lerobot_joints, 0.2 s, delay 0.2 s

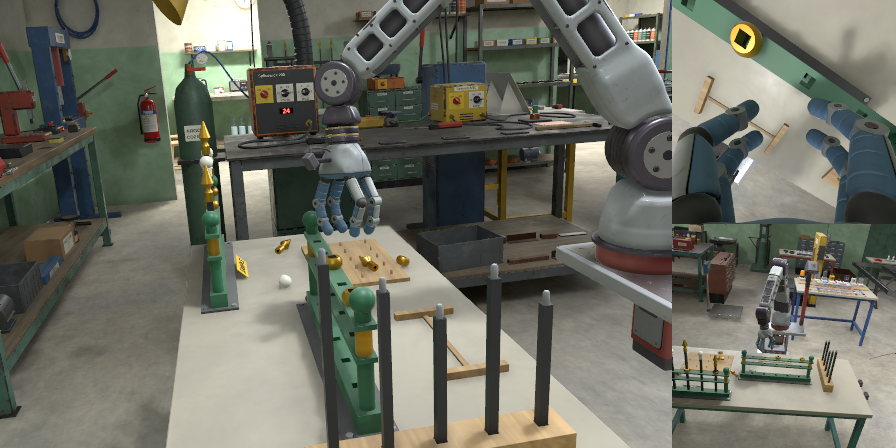R joints 16 28 105 11 50 33, 803 -112 212, 1 15 -99, 55 -83 -12, 48, tips 18 -32 147, 18 32 146, -18 32 147, -18 -32 147. Torso joints 406. Base. Camera 1014 917 505, -18 -95 -26, -98 20 -5
{"j1.pos": 16.1, "j2.pos": 27.6, "j3.pos": 104.6, "j4.pos": 11.2, "j5.pos": 50.0, "j6.pos": 33.4, "grip.pos": 38, "thumb_x.pos": 18.1, "thumb_y.pos": -32.0, "thumb_z.pos": 146.8, "index_x.pos": 18.4, "index_y.pos": 31.5, "index_z.pos": 146.4, "middle_x.pos": -18.4, "middle_y.pos": 31.9, "middle_z.pos": 147.0, "ring_x.pos": -18.4, "ring_y.pos": -31.6, "ring_z.pos": 146.7, "t1.pos": 406.0, "forward.pos": 0.0, "left.pos": 0.0, "turn_left.pos": 0.0}

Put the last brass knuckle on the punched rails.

{"j1.pos": 26.8, "j2.pos": 26.2, "j3.pos": 108.8, "j4.pos": 22.9, "j5.pos": 49.0, "j6.pos": 46.9, "grip.pos": 38, "thumb_x.pos": 18.1, "thumb_y.pos": -32.4, "thumb_z.pos": 146.8, "index_x.pos": 18.4, "index_y.pos": 32.4, "index_z.pos": 146.4, "middle_x.pos": -18.4, "middle_y.pos": 32.5, "middle_z.pos": 146.9, "ring_x.pos": -18.4, "ring_y.pos": -32.2, "ring_z.pos": 146.7, "t1.pos": 406.0, "forward.pos": 0.0, "left.pos": 0.1, "turn_left.pos": 0.0}
